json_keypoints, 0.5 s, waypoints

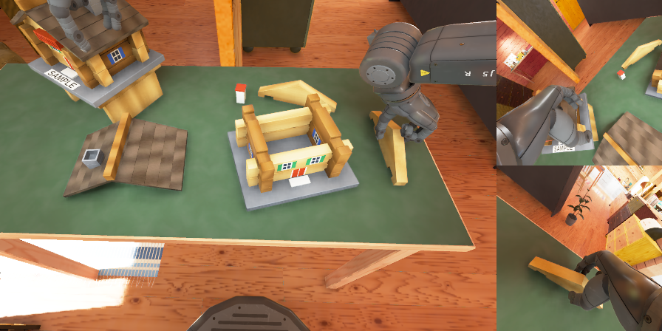R 526 -311 44, 0 0 -100, -1 -100 0, 36, tips 15 21 124, 24 71 125, 6 72 126, -10 40 66, -22 39 59. L 559 258 249, 0 0 -100, -96 29 0, 54, tips 15 -12 125, 24 -81 126, 7 -81 126, -10 -41 66, -21 -39 60. Base. Camera 161 2 459, 55 1 -83, 2 -100 0
{"right": {"points": [526.0, -310.6, 163.9, 526.5, -282.7, 43.9, 526.1, -338.3, 43.9], "thumb": [15.4, 21.0, 124.4], "index": [24.1, 71.4, 125.2], "middle": [6.1, 71.8, 125.5], "ring": [-10.2, 40.4, 66.0], "little": [-21.5, 39.1, 59.4]}, "left": {"points": [559.6, 258.1, 369.4, 524.1, 268.5, 249.4, 594.5, 246.9, 249.3], "thumb": [15.3, -12.3, 124.6], "index": [24.0, -80.9, 125.7], "middle": [6.6, -81.0, 125.6], "ring": [-9.6, -40.6, 66.2], "little": [-21.4, -38.6, 59.9]}, "base": [0.0, 0.0, 0.000]}

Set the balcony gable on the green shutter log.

{"right": {"points": [526.7, -311.3, 164.5, 525.9, -290.1, 44.5, 526.1, -331.9, 44.5], "thumb": [14.9, 27.6, 124.6], "index": [24.2, 65.2, 125.9], "middle": [6.1, 63.9, 125.8], "ring": [-10.3, 40.6, 65.3], "little": [-21.1, 39.2, 59.1]}, "left": {"points": [559.2, 258.7, 369.1, 524.2, 269.0, 249.0, 594.6, 247.6, 249.2], "thumb": [15.4, -12.4, 124.6], "index": [24.0, -81.1, 125.7], "little": [-21.2, -38.6, 60.0]}, "base": [0.2, -0.4, 0.000]}
